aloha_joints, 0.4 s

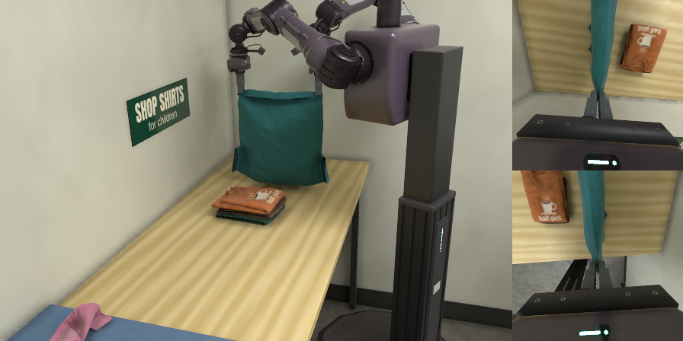R joints 133 26 -106 123 -72 34 161, 359 -59 1182, 0 0 -100, 44 -90 0, 6. L joints 119 -7 -139 45 -74 57 -18, 631 70 1182, 0 0 -100, -42 91 0, 4. Torso joints 830. Base. Camera -724 1365 1539, 66 -66 -35, -72 -70 -4
[2.078, -0.123, -2.428, 0.781, -1.294, 0.988, -0.318, 0.03, 2.327, 0.453, -1.853, 2.140, -1.253, 0.601, 2.802, 0.05, 0.830, 0.000, 0.000, 0.000]

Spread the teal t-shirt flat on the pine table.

[2.073, -0.115, -2.418, 0.791, -1.284, 0.972, -0.307, 0.00, 2.318, 0.453, -1.859, 2.146, -1.246, 0.588, 2.807, 0.06, 0.874, 0.000, 0.000, 0.001]
